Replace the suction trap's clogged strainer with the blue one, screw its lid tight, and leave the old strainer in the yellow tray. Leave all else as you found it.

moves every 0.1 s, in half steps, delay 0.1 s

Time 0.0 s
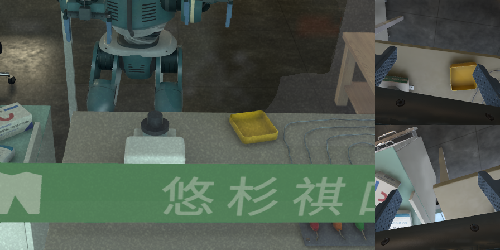C534 R436713676500600499600500495110e377671722 L524697676499600500600501495110e565665735

hold
B503501501
B511503502
B523506504
B535509506
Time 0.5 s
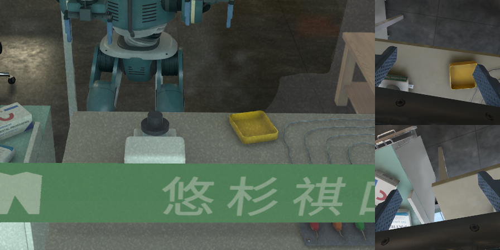C534 R437713673500600499600500496110e378671720 L525697674499600500600501495110e565665733

B545512508
B553515509
B558517510
B562517511
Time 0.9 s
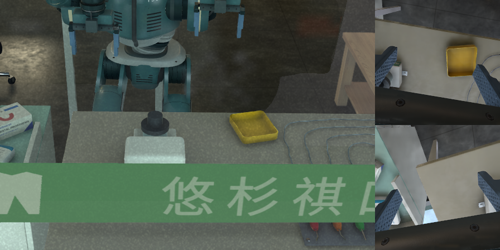C534 R445713652500600499600500498110e383671700 L532697655499600500600501498110e570665717

B563518511
B562518511
B559517511
B554515510
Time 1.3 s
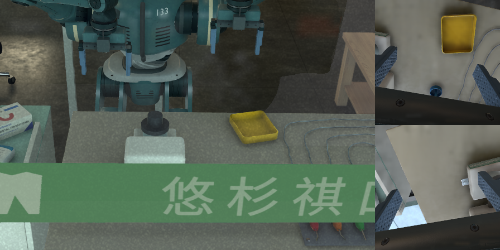C534 R456713624500600499600500501110e392671670 L543698630499600500600501501110e579665694

B547513508
B538510507
B528507505
B517504503
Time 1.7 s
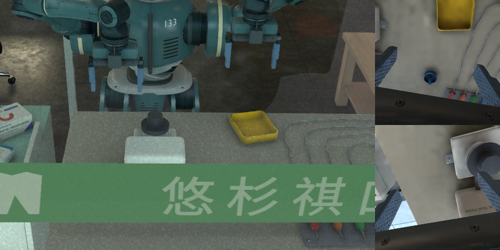C534 R464713605500600499600500504110e400671647 L552698612499600500600501503110e586665676

hold
hold
hold
hold
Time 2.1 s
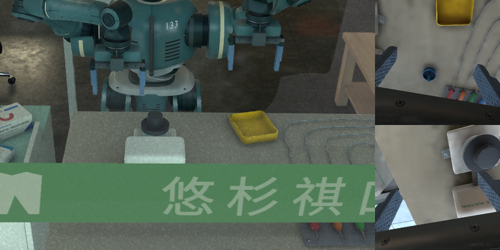C534 R465713602500600499600500504110e402671642 L552697610499600500600501504110e587665672

hold
hold
R501500502500528500460
R503500501502560499460
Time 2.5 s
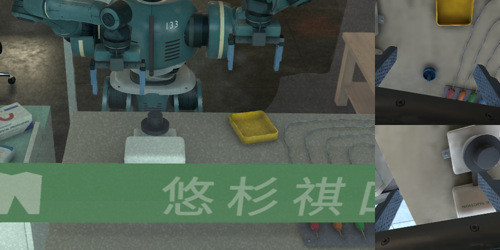C534 R465713602500600499600500502110e402671642 L552697610499600500600501504110e587665672

R507500501503588501460e513480512
R511500499501604502460
R513500500498612501467
R514500502500616500500e521474516
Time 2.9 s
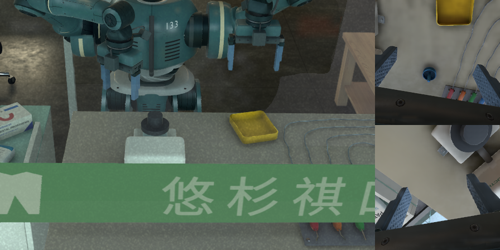C534 R467713602500600500579500439076e404667644 L552697610499600500600501504110e587665672

R519500502500616500500e527470518
R523498502500616500500e531472518
R525500501500616500500e535474516
R528502502501614502500e539476516
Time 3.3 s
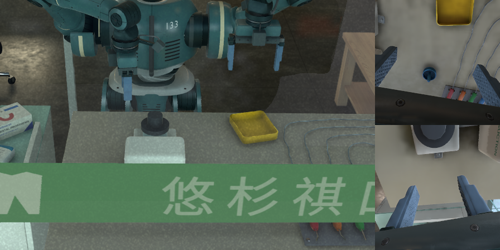C534 R471713603500600500505500400056e410662648 L552697610499600500600501504110e587665672

R532502502501614502500e544476516
R532504502498616501500e547478519
R532506502498616501500e539488512
R532506502500616500500e532496502
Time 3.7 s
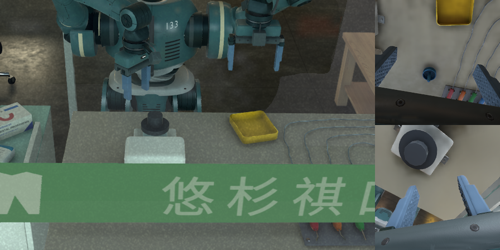C534 R477714603500600500428500430056e419656651 L552698610499600500600501504110e587665672

R532508502500614500500e528500497
R528510502500614500500e522504496
R523510502500616500500e520504495
R521512501501616502500e519502497
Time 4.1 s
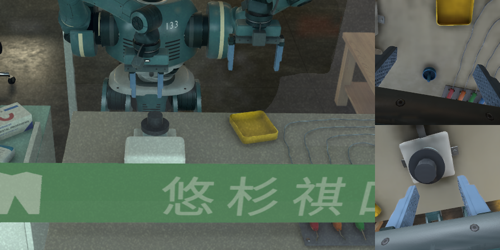C534 R484716603500600500400500508056e425656651 L552698610499600500600501504110e587665672

R516512501501616502500e513504496
R510512502500616500500e504506496
R504512500500616500500e503504496
R503510501501612502500e504500500
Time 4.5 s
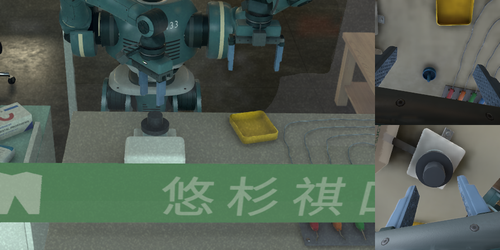C534 R487718604500600500441500580056e428657651 L552698610499600500600501504110e587665672

R503508501501596502500
R500504500500574500500
R500502500500542500500
R500500500500516500500
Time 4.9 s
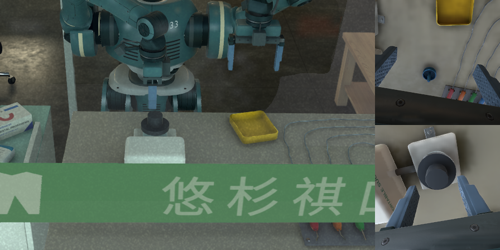C534 R487720604500600500500500600056e430656652 L552697610499600500600501504110e587665672

hold
hold
R502508499500498500497
R505518497
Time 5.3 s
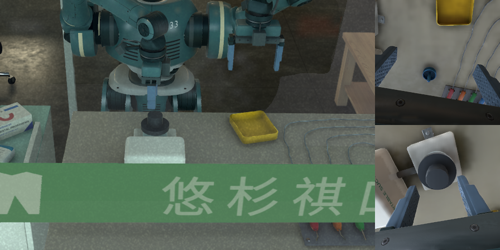C534 R487720603500600500504500600055e430656652 L552697610499600500600501504110e587665672

R507536496
R509550496
R505554497
R502546499
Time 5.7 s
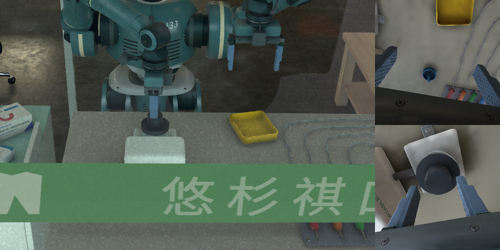C534 R488728603500600500503500600053e431658650 L552697610499600500600501504110e587665672

R500534500
R500522500
R500510500
hold
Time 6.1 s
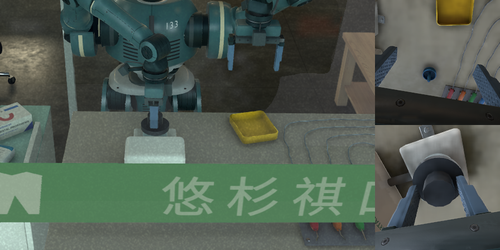C534 R488735603500600500503500600053e432660648 L552697610499600500600501504110e587665672

hold
R500500500500500500460
R500500500500500500460
R500500500500500500460
R500500500500500500460
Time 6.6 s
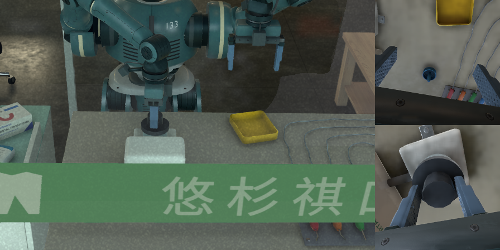C534 R488735603500600500503500600041e432660648 L552697610499600500600501504110e587665672

R501500497498500501490
R501500497497500499490
R501500497499500498490
hold
hold
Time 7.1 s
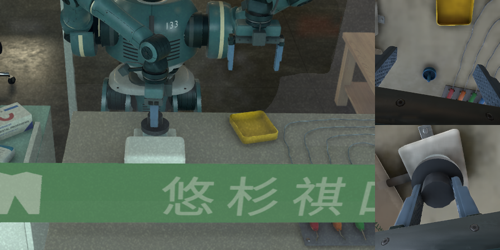C534 R488735603500600500503500600040e432660648 L552697610499600500600501504110e587665672

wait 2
R501500497498472501500
R501500497497438499500
R501500497499408498500
R501500497499388498500
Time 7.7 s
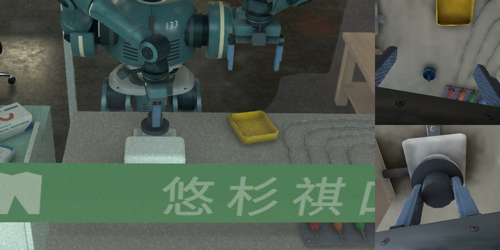C534 R488735603500600500475499597040e430661646 L552697610499600500600501504110e587665672

R501500497499380498500
R499500498499380498500
R499500498499382498500e479522481
R499500498501382497500
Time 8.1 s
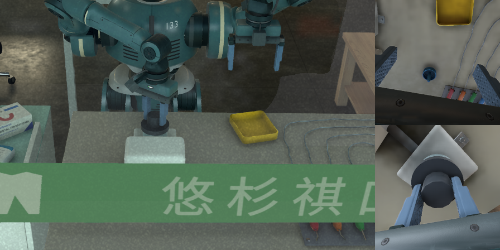C534 R489735603499600500405499532040e425668640 L553697610499600500600501504110e587665672

R499500498501382497500
R499500498501382497500
R496500497501382497500
R496500497503380496500e486526485
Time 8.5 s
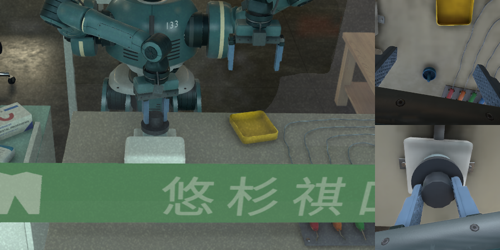C534 R489735603499600499409499458040e422672637 L553697610499600500600501504110e587665672

R496500497504380498500
R496500497504382498500
R496500497504382498500
R494500496504382500500
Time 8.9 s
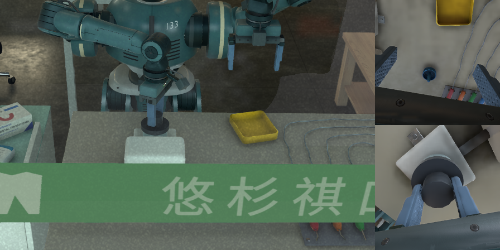C534 R489735603500600498475498403040e420677634 L553697610499600500600501504110e587665672

R494500496504382500500e495522489
R494500496503382501500
R496502496503382501500
R495502494504382503500
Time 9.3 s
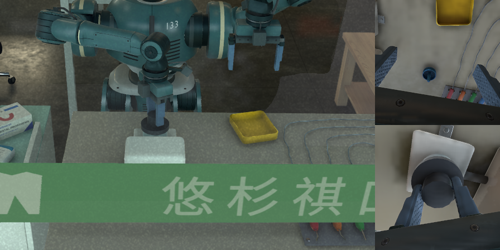C534 R489734603501600498559498419040e418682632 L553697610499600500600501504110e587665672

R495502494504382503500
R495502494502382504500e501516493
R495502494501382502500e502512495
R495502494501384502500
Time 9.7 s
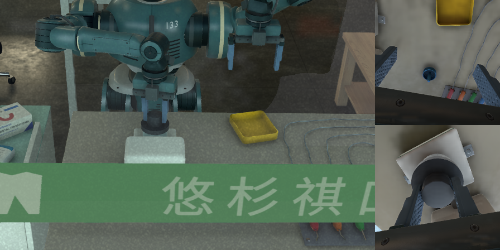C534 R489734603501600499600499493040e418687630 L552697610499600500600501504110e587665672

R495502494499400503500
R496502493499424503500
R496502493499458503500
R496502493499486503500
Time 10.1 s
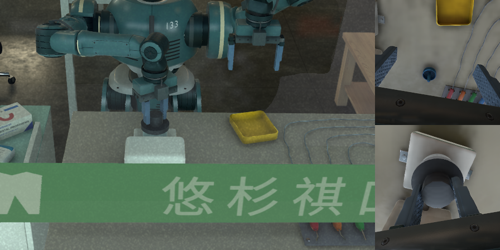C534 R489734603501600500583499556040e418690629 L552697610499600500600501504110e587665672

R496502493499498503500
hold
R499502498500500500500
hold
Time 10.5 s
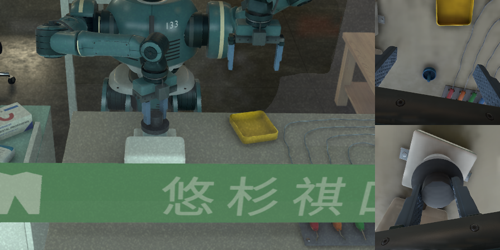C534 R489734603501600500581499559040e418691629 L552697610499600500600501504110e587665672

hold
hold
R500500500500500500500
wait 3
R500500500500500500510
hold
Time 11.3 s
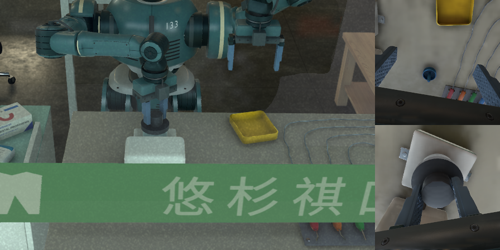C534 R489734603501600500580499559040e418691629 L552697610499600500600501504110e587665672

hold
hold
hold
R499500498499522503500
R498502496499550503500
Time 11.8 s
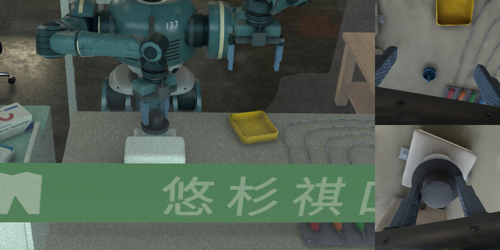C534 R489734603501600500581499558050e418690629 L552697610499600500600501504110e587665672

R498502496501580502500
R497500499500602500500
R499500498500614500500
R500500500500620500500e500478509
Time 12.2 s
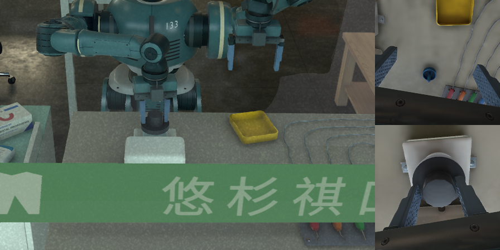C534 R488734603500600500600500509050e418689629 L552697610499600500600501504110e587665672

R500500500500620500500
R500500500498620501500
R500500500500620500500
R501500502500620500500e504476509
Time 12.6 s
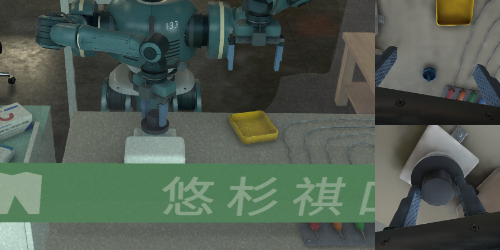C534 R488734603500600500570500429050e418684631 L552697610499600500600501504110e587665672

R500500500500620500500
R500500500500618500500
R500500500500618500500e507474514
R502500499500620500500
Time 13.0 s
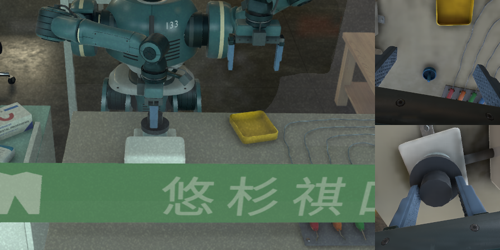C534 R488735603500600500490500401050e419680633 L552697610499600500600501504110e587665672

R503498501500620500500
R500500500501620502500
R500500500501620502500
R500500500500620500500e513470518
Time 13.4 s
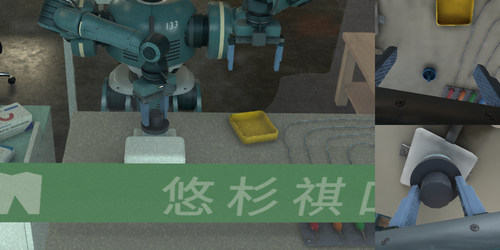C534 R488735603500600500417500445050e421675636 L552697610499600500600501504110e587665672

R501500502498620501500
R501500502498620501500
R500500500500618500500
R500500500500618500500
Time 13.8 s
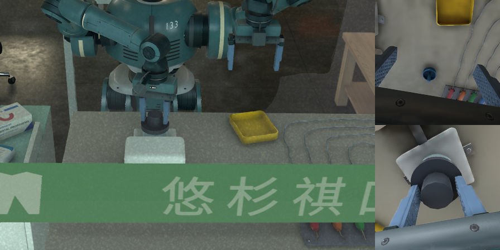C534 R488735603500600499405500530050e424668640 L552697610499600500600501504110e587665672

R500500500500620500500e523470524
R500500500500620500500
R500498500500606500500
R500500500503588501460
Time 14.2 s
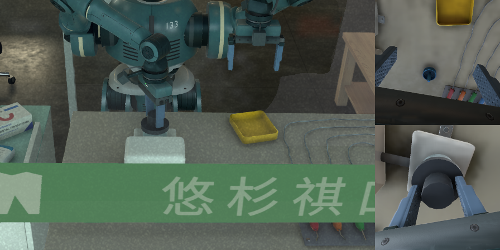C534 R488735603500600499463501593050e428663645 L552697610499600500600501504110e587665672

R500500500500558500460
R500500500500524500460
R501500497500504500460
hold
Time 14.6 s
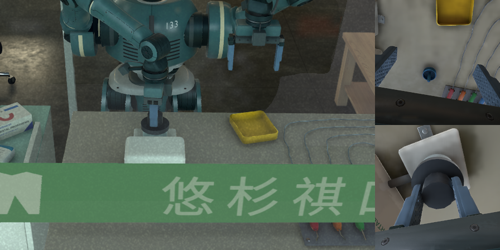C534 R488735603500600500506500600040e431660647 L552697610499600500600501504110e587665672

R501500497500482500500
R501500497500454500500
R501500497500424500500
R501498497500400500500
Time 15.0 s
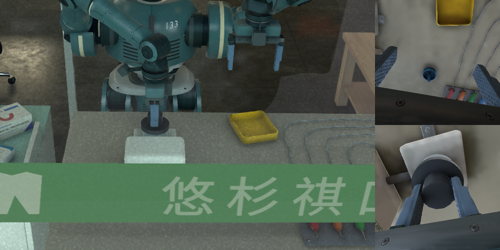C534 R488735603500600500492500600040e430661646 L552697610499600500600501504110e587665672

R499498498500388500500
R500498500499384498500e481522480
R500498500500382500500
R500498500500384500500
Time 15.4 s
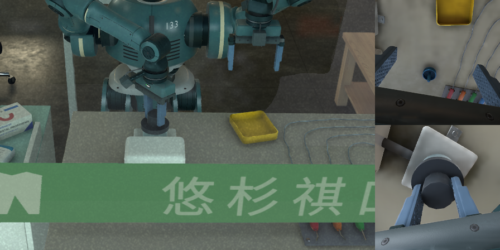C534 R488735603500600500425500566040e426666642 L553698610499600500600501504110e587665672

R500498500502386499500
R497498499502386499500
R497498499502384499500
R497498499502386499500e487522487
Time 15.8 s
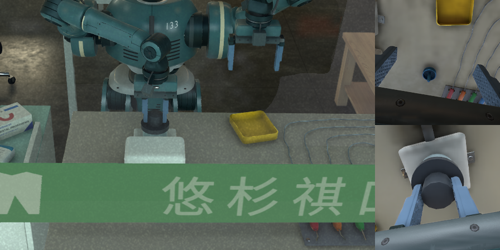C534 R489734603500600499403499476040e422673637 L553697610499600500600501504110e587665672

R496498500502386499500
R496498500502386499500
R495498498502386499500
R495498498502386499500
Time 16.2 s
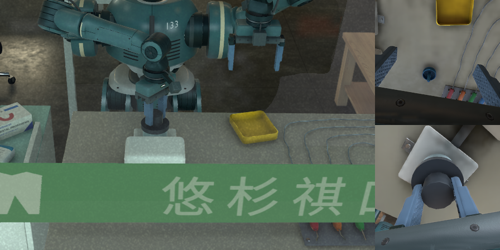C534 R489734603500600499445499417040e420677635 L553697610499600500600501504110e587665672

R495498498502386499500e493520490
R494498496502386499500
R494498496503386501500
R494498496503386501500
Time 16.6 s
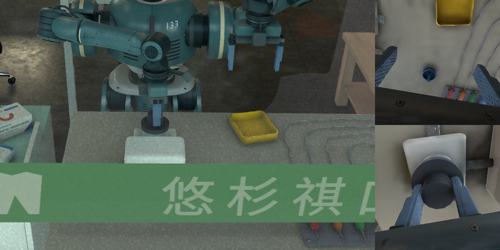C534 R489734603500600499526499403040e419681632 L553697610499600500600501504110e587665672

R494498496503386501500
R493498495501386502500e497516495
R493498495501386502500e499514494
R495498494501386502500e499516494
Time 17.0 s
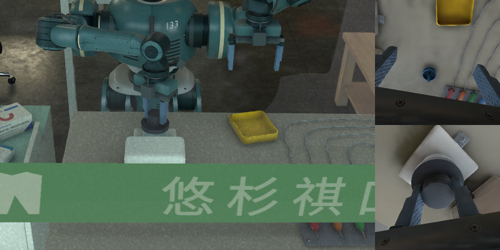C534 R489734604501600499590499456040e418686630 L553697610499600500600501504110e587665672

R495498494501386502500e502516495
R495498494501386502500e500516496
R495496494501398502500e500514496
R496494493501416502500e505506497
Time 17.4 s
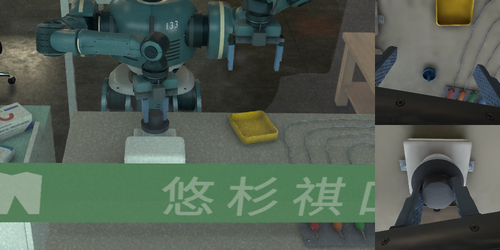C534 R489734604501600500592500538040e418690629 L553697610499600500600501504110e587665672

R497492495501446502500
R497492495501476502500
hold
hold
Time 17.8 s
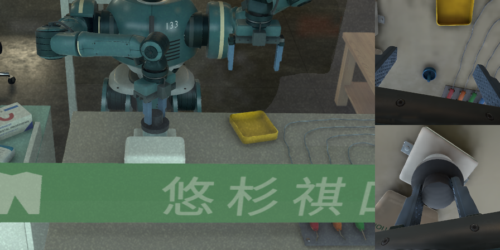C534 R489734603500600500568500573040e418691628 L552697610499600500600501504110e587665672

R500500500500500500500
hold
hold
hold
R500500500500500500500
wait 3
R500500500500500500510
hold
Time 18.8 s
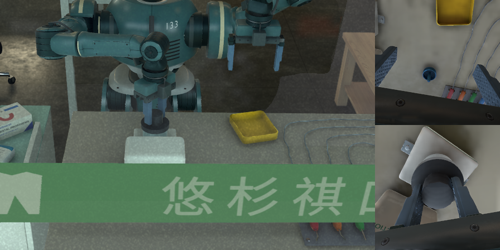C534 R489734603500600500567500574040e418691628 L552697610499600500600501504110e587665672

hold
hold
hold
R499498498500522500500
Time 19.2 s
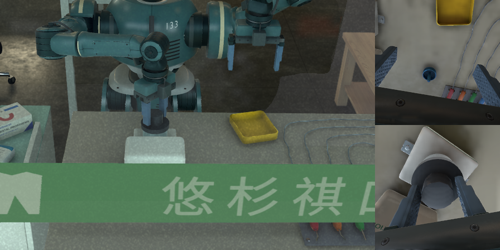C534 R489734603500600500567500574050e418691628 L552697610499600500600501504110e587665672

R498494496501550502500
R497494495501578502500
R499498498500598500500
R500500500498610501500
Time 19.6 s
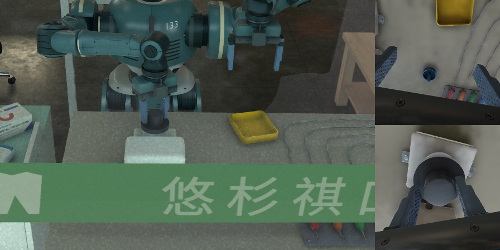C534 R488733603500600500592500540050e418690629 L552697610499600500600501504110e587665672

R500500500498612501500e500478509
R500500500500612500500
R500500500500614500500
R500500500500614500500
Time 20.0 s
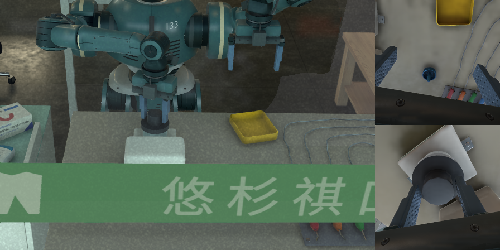C534 R488733603500600500591500459050e418686630 L552697610499600500600501504110e587665672

R500500500500612500500
R501500502500612500500e503476510
R500500500500612500500
R500500500500612500500
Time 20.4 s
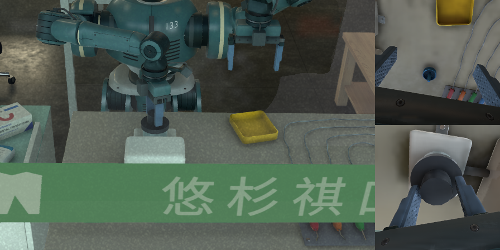C534 R488733603500600500531500405050e419682632 L552697610499600500600501504110e587665672

R500500500500614500500
R500500500500614500500e506474513
R503500501500612500500
R501500502500612500500
